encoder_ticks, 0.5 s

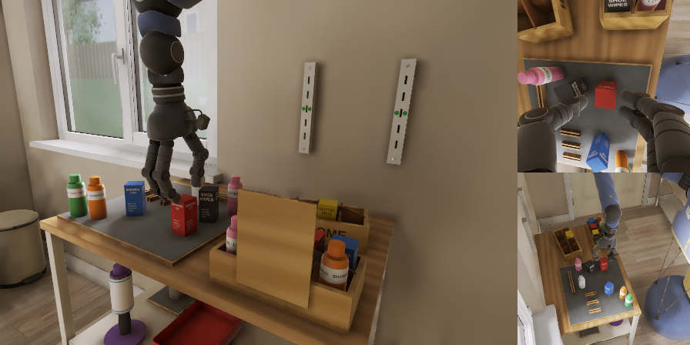R joints 107 30 -114 128 -70 -7 6, 611 -93 120, 16 0 -99, -99 1 -16, 54, tips 0 -39 177, 15 37 179, -15 38 179. Torso joints 631. Base. Camera 178 -525 300, 85 48 -24, 50 -87 4
3267,2390,747,3507,1251,1970,2115,54,0,-39,177,15,37,179,-15,38,179,631,0,0,2048

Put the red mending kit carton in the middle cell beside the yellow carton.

3248,2385,732,3501,1264,1942,2109,55,0,-40,177,15,38,179,-15,38,179,632,0,0,2048
